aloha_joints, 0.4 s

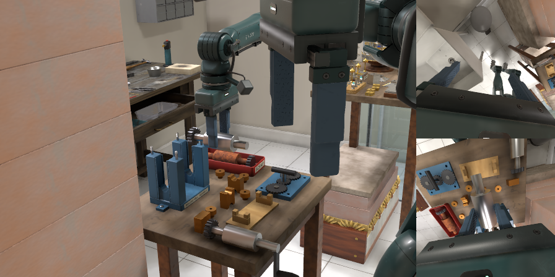R joints 89 57 -94 107 -92 86 89, 444 -264 174, 0 0 -100, 64 77 0, 39. L joints -27 132 33 84 127 -93 16, 455 382 415, 0 0 -100, 0 -100 0, 110. Torso joints 416. Base. Camera 577 769 561, -10 -93 -35, -99 12 -4
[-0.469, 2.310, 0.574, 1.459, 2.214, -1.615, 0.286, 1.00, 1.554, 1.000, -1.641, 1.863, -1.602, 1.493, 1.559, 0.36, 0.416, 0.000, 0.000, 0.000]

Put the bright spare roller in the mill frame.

[-0.469, 2.303, 0.571, 1.470, 2.209, -1.608, 0.289, 1.00, 1.578, 0.982, -1.604, 1.665, -1.570, 1.535, 2.233, 0.27, 0.419, 0.000, 0.000, 0.000]
